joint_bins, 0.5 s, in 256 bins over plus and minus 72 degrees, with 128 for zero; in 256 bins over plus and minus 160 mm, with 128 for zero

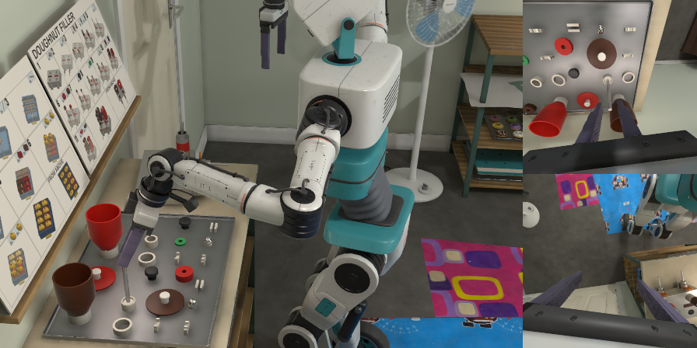R joints -13 130 25 109 -51 84 -150, 382 -336 298, 0 0 -100, 0 100 0, 128. L joints 107 105 -100 110 76 -76 30, 387 581 160, 38 17 -91, -41 91 0, 34. Torso joints 355. Base. Camera -351 1618 1128, 31 -79 -52, -93 -37 1

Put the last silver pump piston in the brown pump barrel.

128 128 128 128 128 128 128 255 126 127 126 126 127 132 129 68 128 128 128 128
